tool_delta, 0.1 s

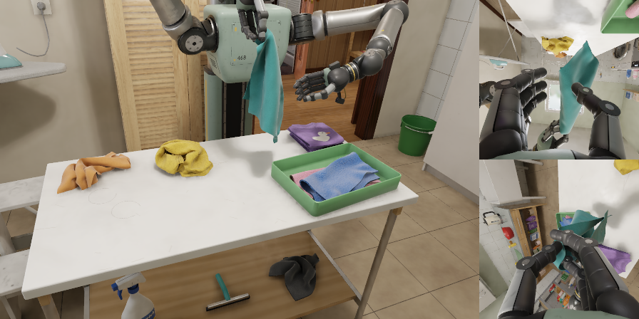R 60 181 937, 25 79 -56, -32 61 72, 0, tips 0 -4 145, 23 -5 144, 0 12 150, -23 -5 144. L 213 369 1026, -89 38 -26, 28 0 -96, 40, tips 0 30 145, 23 -28 147, 0 -28 146, -23 -28 147. Base. Camera 1374, 2 51 86, 100 -3 0

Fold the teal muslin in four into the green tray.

R502500501500500502501t500512494i500500500m500484494r500500500 L500500502499500500499t500500500i500500500m500500500r500500500 B500500500
